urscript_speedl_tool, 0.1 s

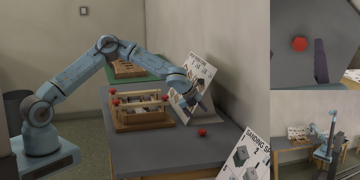R 272 573 1456, 61 79 5, 69 -50 -52, 72. Base. Camera 693, -1 31 95, 100 5 0

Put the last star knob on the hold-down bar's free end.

speedl(in_tool([-0.025, -0.005, 0.035, 0.31, -0.20, -0.12]), a=5)
rq_move(93)
set_base([0.000, 0.000, 0.00])
